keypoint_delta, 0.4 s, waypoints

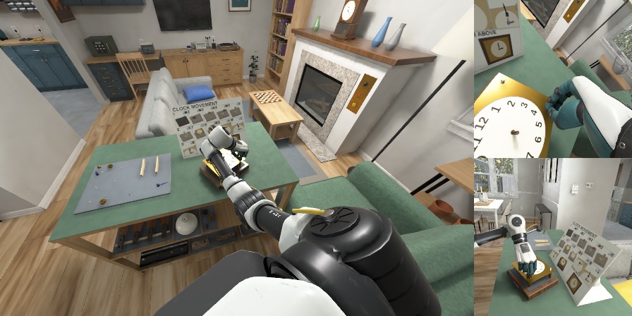R 7 594 582, -1 100 2, 82 0 57, 0, tips 13 44 121, 23 49 123, 6 52 121, -10 43 56, -22 42 51. Base. Head -35 46. Camera 698, 0 72 70, 100 0 0

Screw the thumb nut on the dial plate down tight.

R504513497494500505510500490t504512495i498497499m500496500r500500500l501499500 B500500500
